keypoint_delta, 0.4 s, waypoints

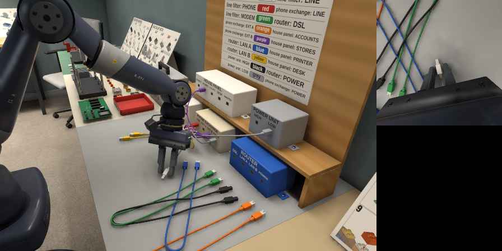R -61 467 593, -12 94 -33, -94 0 35, 23. Base. Camera 486, 0 48 88, 100 -1 0

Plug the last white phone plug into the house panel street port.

R501488500498499498498499498 B500500500
